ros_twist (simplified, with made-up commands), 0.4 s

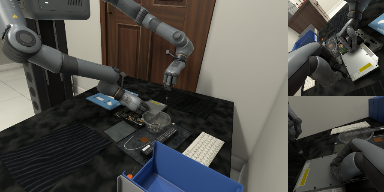R 473 162 533, 25 74 -63, 95 -32 1, 0, tips 17 38 122, 24 50 125, 6 44 71, -13 40 63. L 527 274 625, 3 -3 -100, -7 100 -3, 8, tips 16 -34 123, 24 -57 124, 6 -59 124, -14 -43 56. Base. Camera 883 -468 960, -50 74 -44, 81 59 7

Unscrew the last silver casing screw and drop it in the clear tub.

right_twist: {linear: {x: 0.000, y: 0.000, z: 0.000}, angular: {x: 0.00, y: 0.00, z: 0.00}}
right_gripper: {position: 0.000}
right_thumb: {thumb_x: 0.000, thumb_y: 0.000, thumb_z: 0.000}
right_index: {index_x: 0.000, index_y: 0.000, index_z: 0.000}
right_middle: {middle_x: 0.000, middle_y: 0.000, middle_z: 0.000}
right_ring: {ring_x: 0.000, ring_y: 0.000, ring_z: 0.000}
left_twist: {linear: {x: -0.001, y: 0.011, z: 0.000}, angular: {x: -0.08, y: -0.03, z: -2.11}}
left_gripper: {position: 0.000}
left_thumb: {thumb_x: 0.000, thumb_y: 0.000, thumb_z: 0.000}
left_index: {index_x: 0.000, index_y: 0.000, index_z: 0.000}
left_middle: {middle_x: 0.000, middle_y: 0.000, middle_z: 0.000}
left_ring: {ring_x: 0.000, ring_y: 0.000, ring_z: 0.000}
cmd_vel: {linear: {x: 0.000, y: 0.000}, angular: {z: 0.000}}
